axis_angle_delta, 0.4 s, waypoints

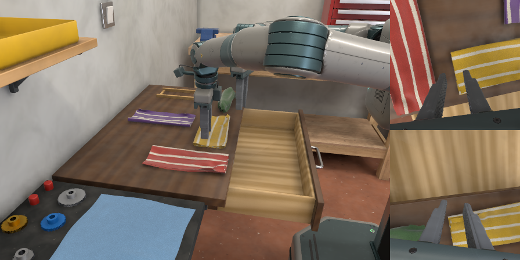R 557 -77 880, -1 6 -100, 25 97 5, 32. L 648 158 873, 0 -14 -99, -1 -99 14, 32. Base. Camera 492 1058 1333, 19 -88 -45, -98 -21 1

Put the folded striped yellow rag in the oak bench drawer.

right position: 7.0 -0.2 -2.4; rotation: 0.23 -0.17 0.96 11.5
left position: -0.6 -1.2 -2.1; rotation: 1.00 -0.09 -0.02 0.4
base: 0.0 0.0 0.0
